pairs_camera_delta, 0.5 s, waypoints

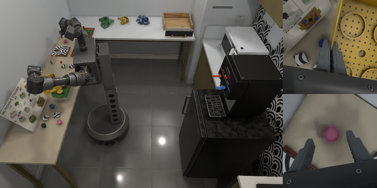R -996 -745 2528, -32 34 88, 71 -53 46, 58. L -869 -67 1705, -20 37 91, 84 -41 36, 3. Base. Camera 1522, 0 -65 -76

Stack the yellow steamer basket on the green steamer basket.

R: position x=+0 y=+1 z=-1 rotation rx=+0.1 ry=-0.1 rz=+0.0 | L: position x=+6 y=-86 z=+180 rotation rx=+0.1 ry=+23.1 rz=+26.8 grip=-3 | base forward=+0 left=+0 turn_left=+0.0
